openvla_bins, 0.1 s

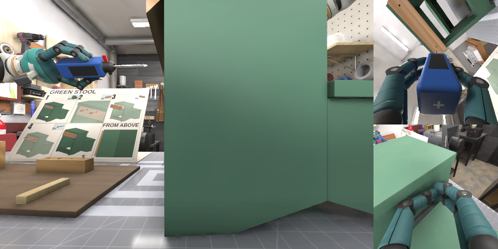R 160 -158 405, -67 47 57, 65 0 76, 0, tips 0 -3 142, 12 4 147, -12 3 147. L -258 -151 407, 100 -3 4, 0 71 71, 35, tips 0 29 145, 12 -24 146, -12 -24 146. Base. Head 25 0. Camera 1080, 0 -100 0

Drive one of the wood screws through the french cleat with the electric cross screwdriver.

128 128 128 128 128 128 0 128 128 128 128 128 128 128 128 128 126 129 126 133 129 141 41 128 128 128 128 128 128 128 128 128 128 128 128 128 128
